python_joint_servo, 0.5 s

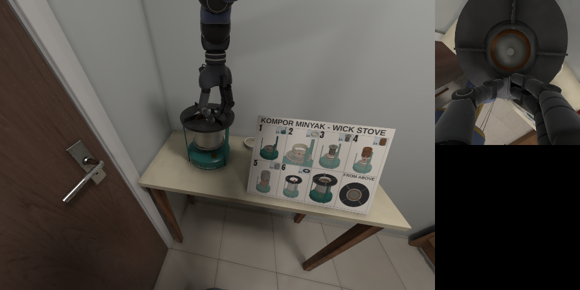R joints 144 9 -122 110 -50 43 -121, 628 82 252, -1 0 -100, 67 -75 -1, 12, tips 0 -18 177, 15 16 178, -15 16 178. Torso joints 510. Base. Head 8 40. Camera 139 9 535, 76 10 -65, 13 -99 0
arm.servo_j([2.517, 0.160, -2.131, 1.917, -0.881, 0.755, -2.113])
arm.gripper.move(0.012)
arm.move_thumb(0.000, -0.018, 0.177)
arm.move_index(0.015, 0.016, 0.178)
arm.move_middle(-0.015, 0.016, 0.178)
torso.move(0.510)
base.move(0.000, 0.000, 0.000)
head.move(0.134, 0.700)

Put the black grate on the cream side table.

arm.servo_j([2.515, 0.159, -2.131, 1.917, -0.880, 0.754, -2.112])
arm.gripper.move(0.000)
arm.move_thumb(0.000, -0.006, 0.175)
arm.move_index(0.015, 0.007, 0.176)
arm.move_middle(-0.015, 0.009, 0.177)
